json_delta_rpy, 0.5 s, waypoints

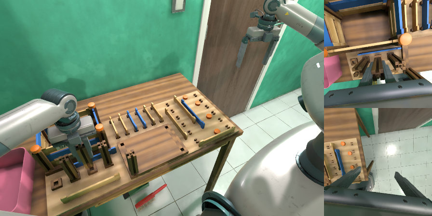R 507 -498 264, 0 0 -100, -37 -93 0, 128. L 533 331 115, 0 0 -100, -10 -100 0, 30. Camera 61 303 713, 62 -40 -68, -54 -84 1

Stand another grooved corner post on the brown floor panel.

{"right": {"position": {"x": -0.2, "y": 0.0, "z": 0.1}}, "left": {"position": {"x": 3.4, "y": -46.1, "z": 115.9}, "rotation": {"roll": 0.0, "pitch": 0.1, "yaw": -0.1}, "grip": 0.15}}
